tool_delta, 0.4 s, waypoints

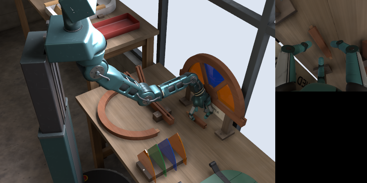R 321 1277 1215, 0 100 0, -93 0 38, 61, tips 0 -39 152, 34 20 153, -34 19 152. Base. Camera 1329, 0 67 74, 100 1 0

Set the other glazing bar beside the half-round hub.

R499499531500500500501i500500500m500500500 B500500500
